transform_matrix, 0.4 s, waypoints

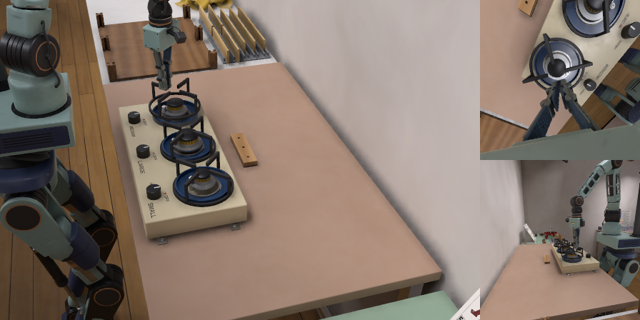R 368 118 163, -1 1 -100, -69 -72 0, 6. Base. Camera 181 -1383 966, 22 78 -59, 96 -26 0
matrix: 0.720 -0.694 -0.010 0.368 -0.694 -0.720 0.006 0.118 -0.012 0.003 -1.000 0.163; gripper: 0.006
base: 0.000 0.000 0.000

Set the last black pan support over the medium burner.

matrix: 0.720 -0.693 -0.005 0.368 -0.693 -0.721 0.004 0.118 -0.006 0.001 -1.000 0.160; gripper: 0.000
